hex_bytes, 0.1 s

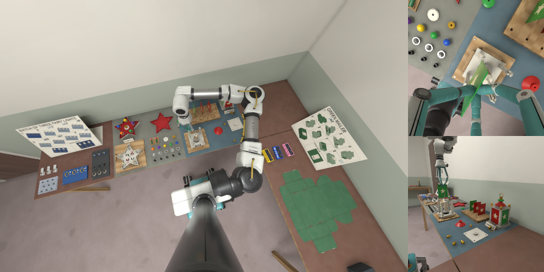R -110 864 386, 2 100 1, 97 -2 26, 0, tips 0 -7 199, 5 2 199, -4 3 199. Base. Camera 1144, 0 93 36, 100 0 0

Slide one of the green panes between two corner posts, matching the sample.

8037FD82181A8047FEDDD800800800800800800800800800800800800
